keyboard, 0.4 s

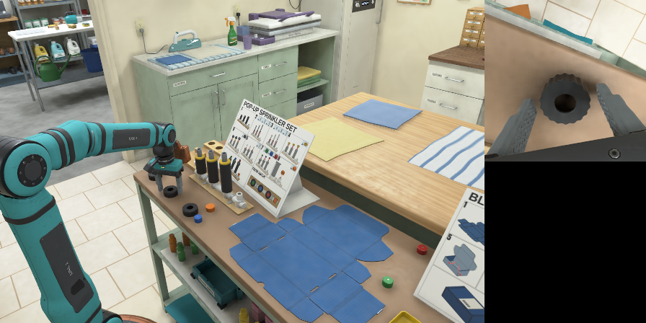R -302 770 1176, 0 100 0, -95 0 31, 70. Base. Camera 793, -2 49 87, 100 4 0

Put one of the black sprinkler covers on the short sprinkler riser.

> x29
